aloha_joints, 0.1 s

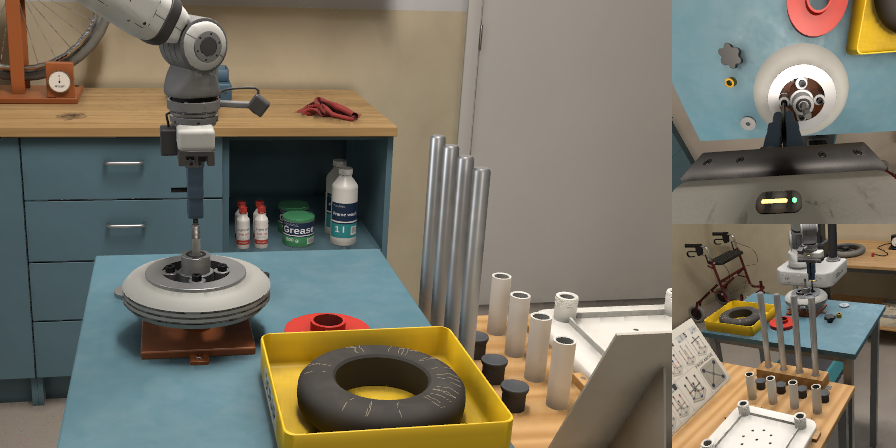R joints -29 28 93 0 59 -152, 547 271 173, 0 1 -100, 2 -100 -1, 5. Torso joints 489. Base. Camera 511 -932 534, 18 94 -30, 98 -18 4
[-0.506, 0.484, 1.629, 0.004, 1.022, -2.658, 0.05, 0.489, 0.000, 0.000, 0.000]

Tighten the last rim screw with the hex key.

[-0.506, 0.489, 1.634, 0.004, 1.012, -2.657, 0.00, 0.489, 0.000, 0.000, 0.000]
